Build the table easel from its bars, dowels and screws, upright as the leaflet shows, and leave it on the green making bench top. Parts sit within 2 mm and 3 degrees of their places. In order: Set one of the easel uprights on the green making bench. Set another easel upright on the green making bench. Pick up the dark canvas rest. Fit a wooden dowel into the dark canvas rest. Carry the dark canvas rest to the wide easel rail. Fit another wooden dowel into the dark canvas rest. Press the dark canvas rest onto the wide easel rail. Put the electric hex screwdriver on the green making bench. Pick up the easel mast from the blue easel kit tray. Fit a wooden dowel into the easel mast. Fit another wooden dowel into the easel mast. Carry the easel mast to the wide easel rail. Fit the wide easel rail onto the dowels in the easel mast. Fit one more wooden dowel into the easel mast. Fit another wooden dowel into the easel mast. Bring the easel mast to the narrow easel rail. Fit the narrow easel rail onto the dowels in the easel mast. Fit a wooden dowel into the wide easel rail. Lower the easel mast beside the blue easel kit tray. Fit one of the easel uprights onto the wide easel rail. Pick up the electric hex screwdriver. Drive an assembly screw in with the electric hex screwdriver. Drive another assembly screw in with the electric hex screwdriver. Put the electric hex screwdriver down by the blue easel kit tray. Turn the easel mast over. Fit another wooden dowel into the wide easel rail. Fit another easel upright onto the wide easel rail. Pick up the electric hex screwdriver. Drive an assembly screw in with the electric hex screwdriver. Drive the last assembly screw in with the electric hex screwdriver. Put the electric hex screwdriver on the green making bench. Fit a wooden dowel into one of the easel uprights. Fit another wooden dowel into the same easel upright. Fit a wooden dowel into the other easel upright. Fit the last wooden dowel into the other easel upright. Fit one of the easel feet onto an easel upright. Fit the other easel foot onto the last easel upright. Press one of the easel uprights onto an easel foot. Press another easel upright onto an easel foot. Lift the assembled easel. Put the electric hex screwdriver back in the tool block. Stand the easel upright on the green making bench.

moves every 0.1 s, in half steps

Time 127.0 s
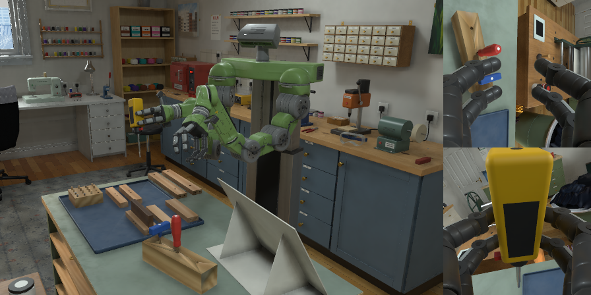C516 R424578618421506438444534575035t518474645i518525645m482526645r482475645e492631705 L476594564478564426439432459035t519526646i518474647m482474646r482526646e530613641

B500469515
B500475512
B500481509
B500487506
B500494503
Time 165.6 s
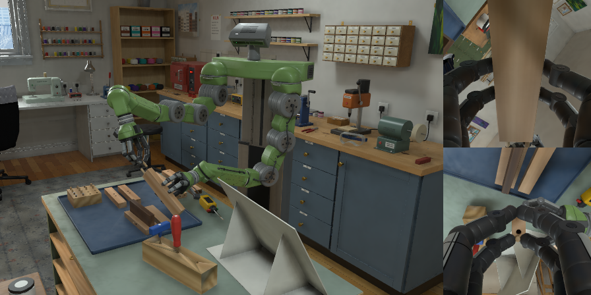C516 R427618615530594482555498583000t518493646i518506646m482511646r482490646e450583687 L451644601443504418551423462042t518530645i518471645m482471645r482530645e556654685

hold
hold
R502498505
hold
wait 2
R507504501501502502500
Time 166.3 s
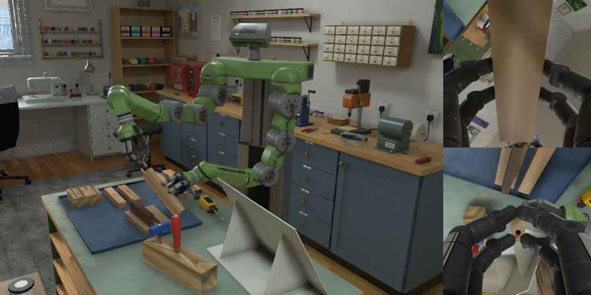C516 R426618615530594482555498583000t518493646i518506646m482511646r482490646e450583687 L451644601443504418551423462042t518530645i518471645m482471645r482530645e556654685

R511510500499504503500
hold
hold
R503498503
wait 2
R503500503503498501500
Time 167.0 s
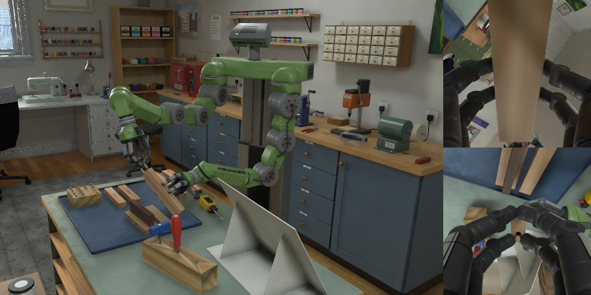C516 R427620615529594481557499582000t518493646i518506646m482511646r482490646e451586687 L451644601443504418550423462042t518530645i518471645m482471645r482530645e556654685

hold
R503502503503496501500
R503502503503496501500
R507504501
R510506498
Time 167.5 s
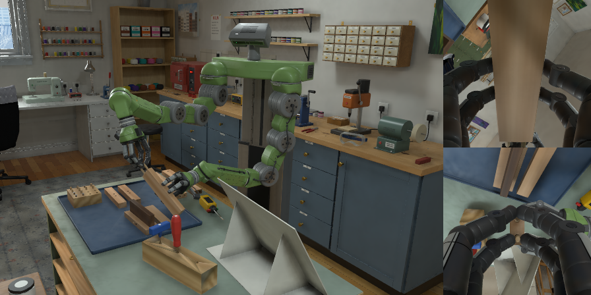C516 R428621615529594484554497584000t518493646i518506646m482511646r482490646e451584686 L451644601443504418551423462042t518530645i518471645m482471645r482530645e556654685

R510504498
R507502501
R505500502
hold
R503500503
hold
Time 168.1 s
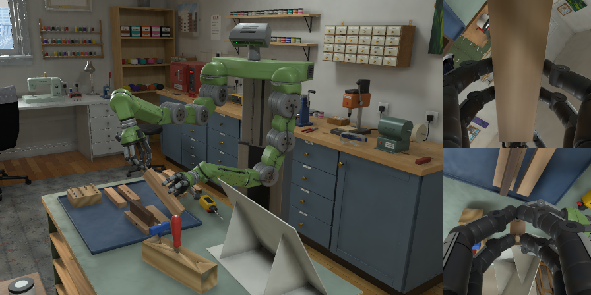C516 R429622614529594484555497584000t518493646i518506646m482510646r482490646e452585686 L451644601443504418550423462042t518530645i518471645m482471645r482530645e556654685

hold
Rt500499500i500500499m500498499r500502499
Rt500494500i500505500m500502500r500497500
Rt500491501i500509501m500505501r500494501
Rm500506500 Li501560452m501560452r501438457
Rm500504500r500496500
Rr500498500
Ri500501500
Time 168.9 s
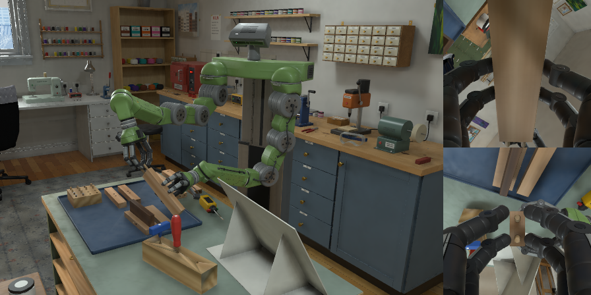C516 R429622614529594484555497584016t518484647i518516647m482516646r482484646e452585686 L451644601443504418551423462042t518529645i518471645m482471645r482530645e556654685

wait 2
R500494504
R495490509 L503498503
R487482515 L511496506498500496500
R478474520t500498500i500502500m500502500r500498500 L525496511498500490500
R474470526502506499500t500492500i500508500m500508500r500492500 L547494519496500480500
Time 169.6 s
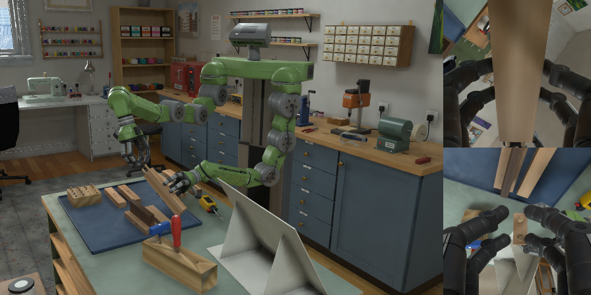C516 R425619616529594484555497584016t518484647i518516647m482516646r482484647e450582687 L454644602443505418548421462042t518529645i518471645m482471645r482530645e558655686

R475472533504516498500 L568490525493500470500
R491490539509534496500e497498523 L583490529493500464500e530500513
R508510542517554495500e512518527 L591490532492500462500e563500529
R518528542521570493500e521534532 L589490533492502462500e565494528
R525536542522578490500 L578490529492502466500
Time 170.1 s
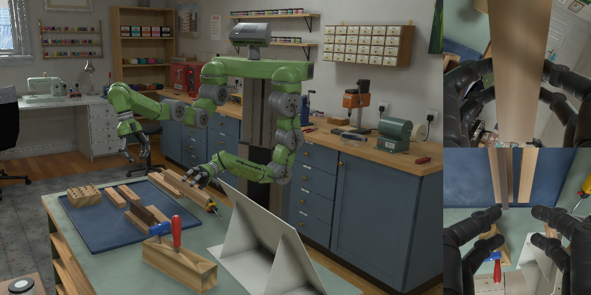C516 R423618626526595483582487556031t518476647i518524647m482524647r482476647e451584694 L474642610446518418520408467042t518529645i518471645m482471645r482530645e574655693

R527544541524582490500e526542534 L555496520496502476500e525500513
R523542538523582488500e527534532 L533496512498500486500
R519542533521582489500e524534529 L516498506497500493500
R517542530521584489500e522534525 Le503490501
R515542524521584489500e521530523
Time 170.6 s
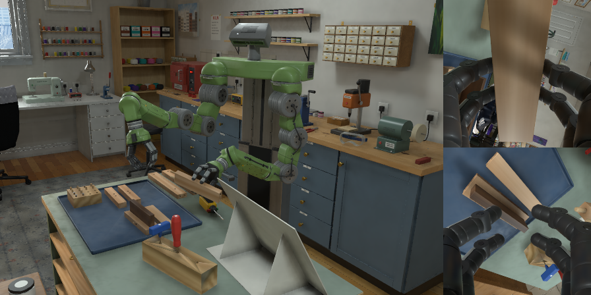C516 R429630635523596483595474481032t518476647i518524647m482524647r482476647e459596704 L483642613448523418507405470042t518529645i518471645m482471645r482530645e580655696

R511538521519582489500e517526519 L501496502
R507540516519582489500e512534512 Le499496498
R505540511518584490500e507542506 Le500494500
R500540504518584490500
R496542500517584488500
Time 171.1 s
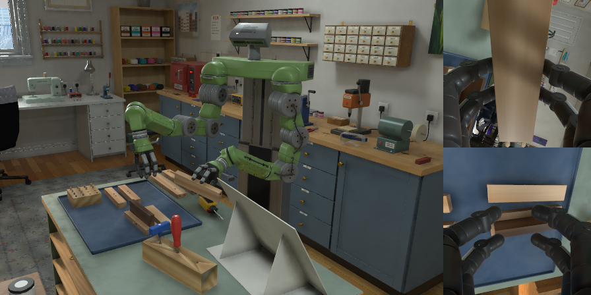C516 R430641638519597483551476417032t518476647i518524647m482524647r482476647e462606707 L483642613448523418507405470042t518529645i518471645m482471645r482530645e580654696

R491540495515584489500
R490540491513584490500
R487538486513584490500
R484538483513584490500
R480538480511584491500
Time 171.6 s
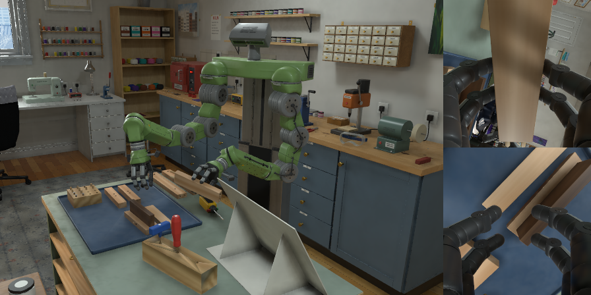C516 R426652635516597483476488404032t518476647i518524647m482524647r482476647e460616704 L483641613448522418507405470042t518529645i518471645m482471645r482530645e580654696

R480540478511584491500
R479538477509580492500
R479532477508572492500
R486522482505554496500
R492514491501536497500
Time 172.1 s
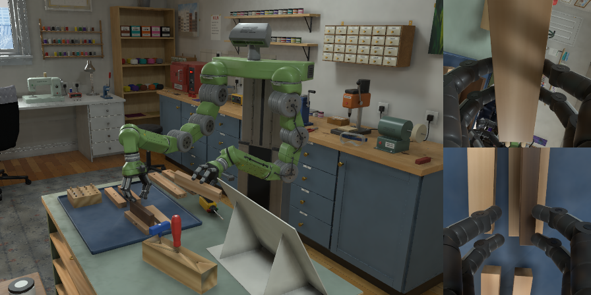C516 R420661629512598483420499439032t518476647i518524647m482524647r482476647e457620699 L482642613448523418507405470042t518529645i518471645m482471645r482530645e580654696

R498506496500518500500
hold
hold
hold
hold
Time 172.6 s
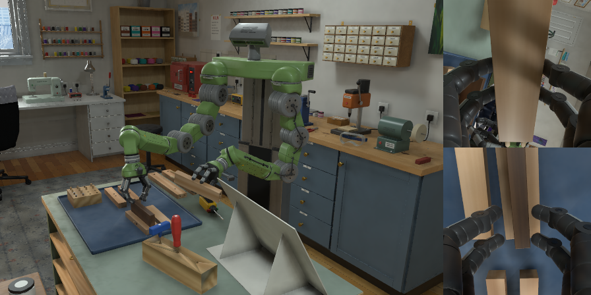C516 R420662628511598483416500446032t518476647i518524647m482524647r482476647e457621699 L483641613448522418507405470042t518529645i518471645m482471645r482530645e580654696

hold
R501496502
L500498504
hold
hold
hold
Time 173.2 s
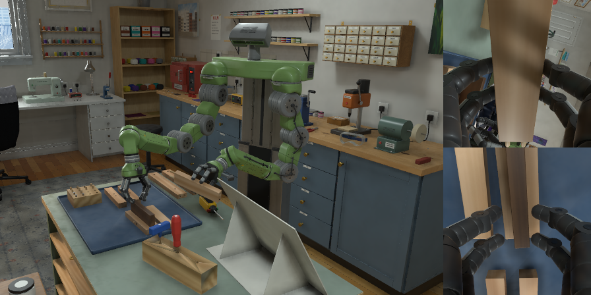C516 R420662628511598483416500446032t518476647i518524647m482524647r482476647e457621699 L482641613448522418507405470042t518529645i518471645m482471645r482530645e580654696

R501502497500498500500
R502508495499496498500 L503498501
R503518492499494498500
R504526489500494500500
R505528491500496500500
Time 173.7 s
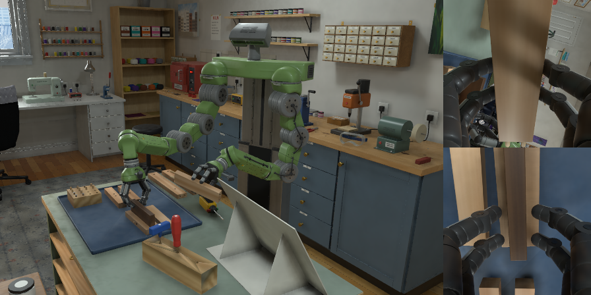C516 R420667625512598483418500442032t518476647i518524647m482524647r482476647e457621698 L482642613448523418507405470042t518529645i518471645m482471645r482530645e580654696

R503530497500498500500
R502530499
R503526501
R501516502
R501510502
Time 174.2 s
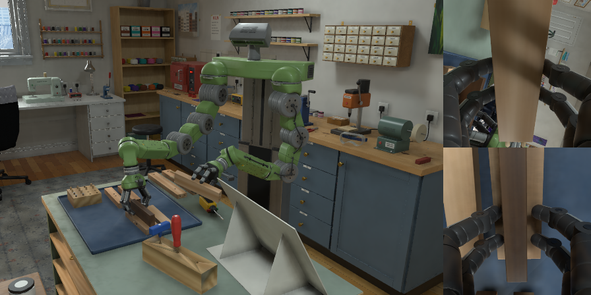C516 R420673625512598484419501442032t518476647i518524647m482523646r482476646e457622698 L482641613448522418507405470042t518529645i518471645m482471645r482530645e580654696

R501504502
hold
hold
Rt500504500i500497500m500498501r500502501
Rt500506499i500495500m500496500r500504500
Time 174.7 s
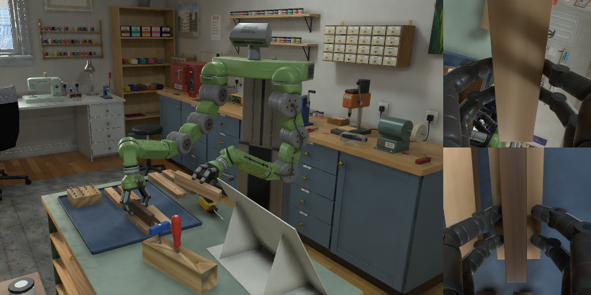C516 R420673625512598483419500442028t518478647i518522647m482523646r482476647e457622698 L483641613448522418507405470042t518529645i518471645m482471645r482530645e580654696

Rt500506499i500495500r500505500
Rt500506500i500495500m500495500r500505500
Ri500495500m500496500r500505500
Rt500499500i500495500m500496500r500505500
Ri500495500m500496500r500499500
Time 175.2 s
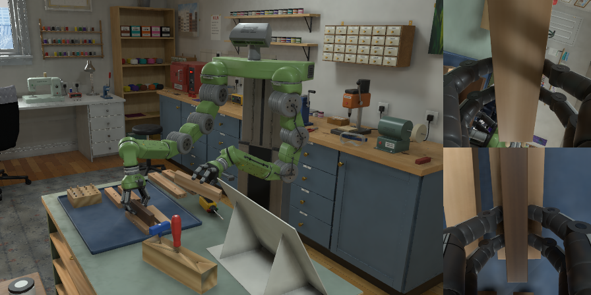C516 R420673625512598483419500442018t518482647i518516647m482518646r482482647e457622698 L483641613448522418507405470042t518529645i518471645m482471645r482530645e580654696

Ri500500499m500496500
Rm500496500
Ri500501500m500496501
Rm500496500
Rt500509497i500488496m500488496r500512496
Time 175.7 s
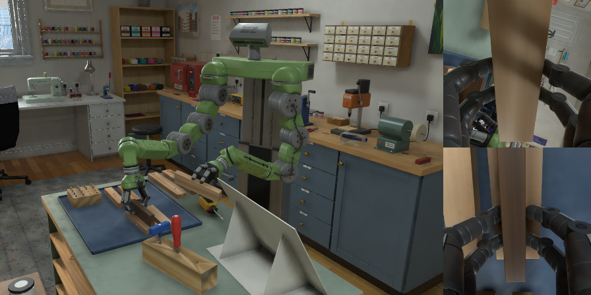C516 R420673625512598483419500442020t518481647i518516647m482514647r482480646e457622698 L482641613448522418507405470042t518529645i518471645m482471645r482530645e580654696

Rt500529486i500462477m500463477r500539479
Rt500542471i500448454m500449454r500554456
Rt500545465i500447446m500446444r500556447
R502502504499500498500m500446445r500555449
R502500504t500543467m500446446r500554450
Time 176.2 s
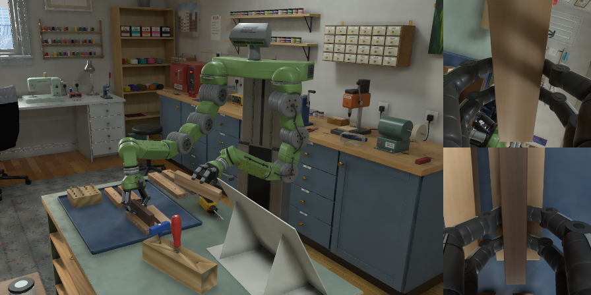C516 R420674625512598483419500442012t519484645i518513645m482512645r482484645e457622698 L482642613448522418507405470042t518529645i518471645m482471645r482530645e580654696

Ri500447448
hold
Rt500539473i500450456m500449455r500551458
Rt500535479i500454465m500454464r500546467
Rt500532481i500457469m500456468r500543471
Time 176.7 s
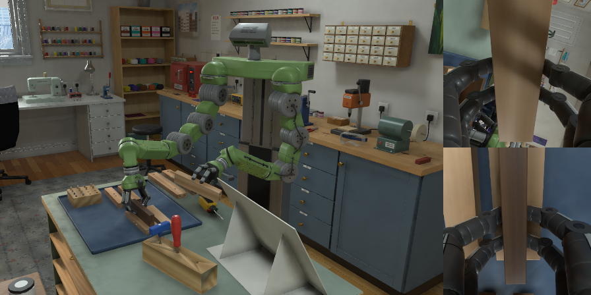C516 R420674625512598483419500442013t519484645i518513645m482512645r482484645e457623698 L482641613448522418507405470042t518529645i518471645m482471645r482530645e580654696

Rt500536477i500453462m500452461r500548464
R501496502t500534478i500455465m500454464r500546467
R501488502t500538474i500451458m500451457r500550460
R501470502t500534479i500455466m500455465r500545468
R501448502498498501500i500455465m500454464r500546467
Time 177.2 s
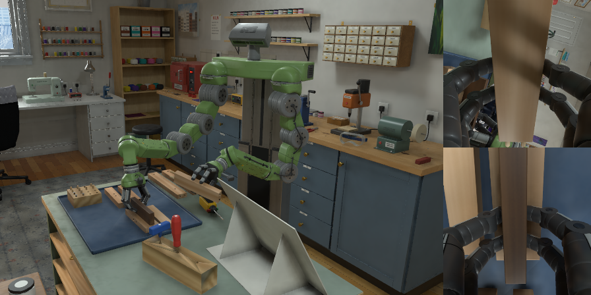C516 R420670625512598483419500442013t519484645i518513645m482512645r482484645e457622698 L482642613448523418507405470042t518529645i518471645m482471645r482530645e580654696

R501436508496490506500t500538474i500451458m500451457r500550460
R504432518493478514500t500541469i500448451m500448450r500553453
R502436530488462527500t500543467i500447447m500447446r500554449
R502442539485446540500m500447447r500554450
R503448542485436546500
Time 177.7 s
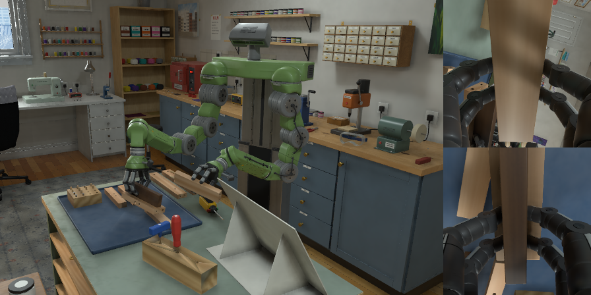C516 R420655631496597475444477420012t519485645i518513645m482512645r482484645e462625703 L482642613448522418507405470042t518529645i518471645m482471645r482530645e581654696

R506448543487432549500
R511448539488432553500
R517448534492434556500
R526448526495434559500
R535448520496436561500
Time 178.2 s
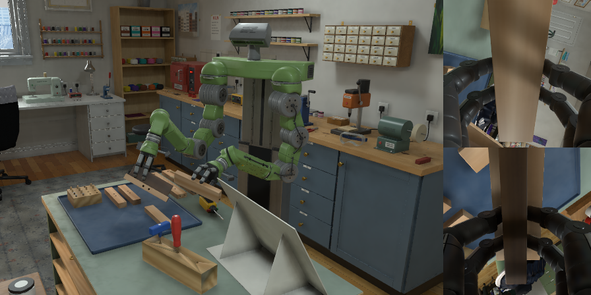C516 R423641639469584456517459410012t519484645i518513645m482512645r482484645e473634717 L482641613448522418507405470042t518529645i518471645m482471645r482530645e580654696

R542448512497440563500e550528550
R551450506498442564500e551526552
R560450498501446567500e550524550
R568450492502450569500
R571450487502454569500
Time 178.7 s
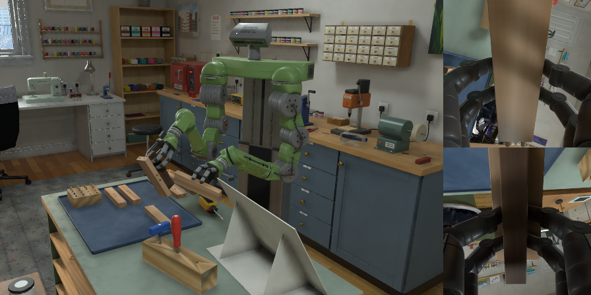C516 R438627638452559435575490435012t519485645i518513645m482512645r482484645e487642731 L482641613448522418507405470042t518529645i518471645m482471645r482530645e580654696

R572454484503458566500
R561462484503468556500
R544472490502478540500
R524484494501488522500
R510492498500496509500
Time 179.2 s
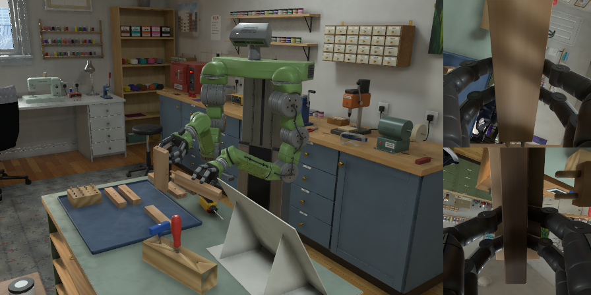C516 R449620635448541425585523453012t519485645i518513645m482512645r482484645e493645738 L482642613448522418507405470042t518529645i518471645m482471645r482530645e580654696

hold
R502498504
hold
R503498503
R504498500
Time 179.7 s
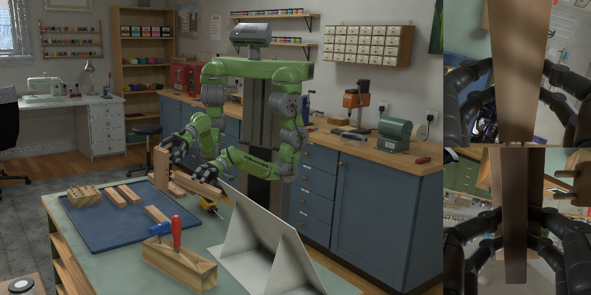C516 R449620635447541425585523453012t519485645i518513645m482512645r482484645e493645738 L482642613448522418507405470042t518529645i518471645m482471645r482530645e580654696

R508500499500498500500
R514502496
R514502496 Li501560453
R512500497
R510498498
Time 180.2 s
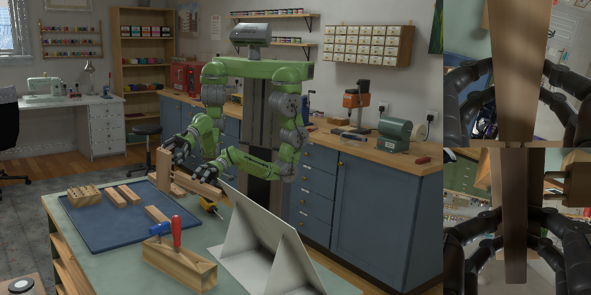C516 R452621633448541425585523454012t519485645i518513645m482512645r482484645e493645738 L482642613448523418507405470042t518529645i518471645m482471645r482530645e580654696

R509500500
R508500499t499542468m500447446
R510500498
R514500496
R515502495
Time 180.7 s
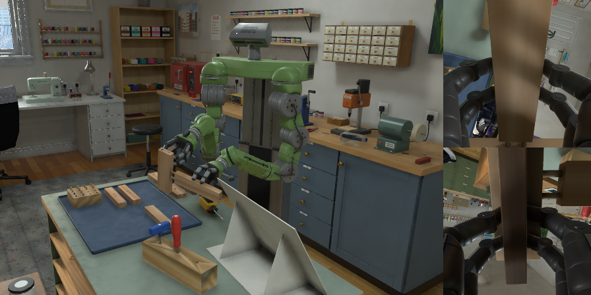C516 R454621632448541425585524453012t518484645i518512644m482512645r482484645e494645737 L483642613448523418507405469042t518529645i518471645m482471645r482530645e580654696

R517502495499498498500
R519504494i500448449
R519504494
R517504495
hold
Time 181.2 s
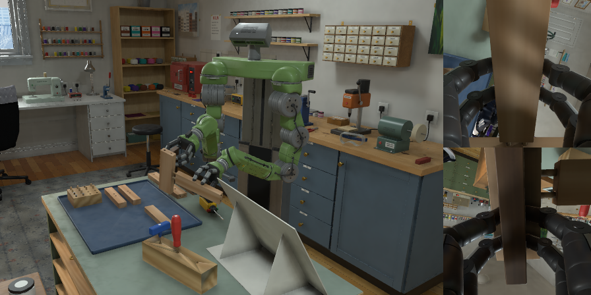C516 R456621631447540425585524453012t518483645i518511644m482512645r482484645e494645737 L483642612448523417507405469042t518529645i518471645m482471645r482530645e581654696

R512504497t501544468i500449450
hold
hold
R498500505
R489498509t500536478i500456466m500455463r500547466
R491498508t500513495i500482492m500481491r500519492
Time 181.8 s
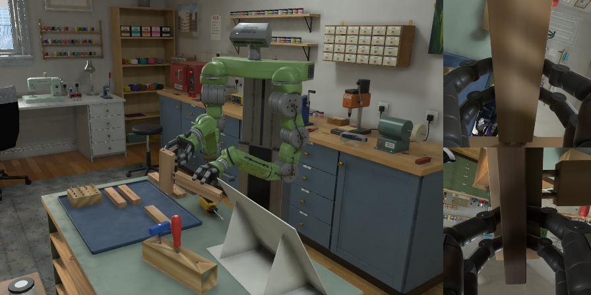C516 R455621632448541425586523454013t519484644i518512644m482512645r482484645e494645737 L483642613448523418507405469042t518529645i518471645m482471645r482529645e581654696

R496498506t500499500i500499500m500499500r500500501 L497496503500500500500
Rt500498500i500500499m500501500r500499500
Rt500498500i500500499m500501500r500499500
Rt500498500i500500499m500501499r500499499
Rt500494500i500506500m500506500r500496500
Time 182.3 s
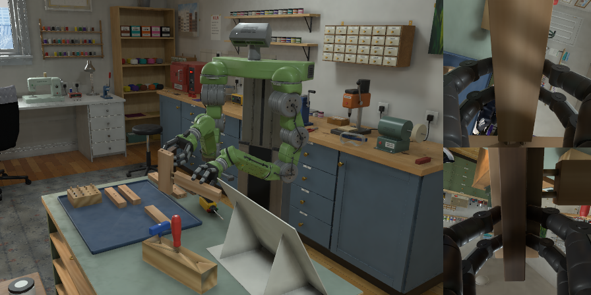C516 R454621632449541424586523454019t519480645i518515645m482515645r482480646e494645738 L482642613448523418507405469042t518529645i518471645m482471645r482529645e580654696

Rt500493501i500511501m500511500r500494500
Ri500511501m500510501r500494501
Rt500499501i500507501r500497501
Rt500500501m500503501
Ri500501501
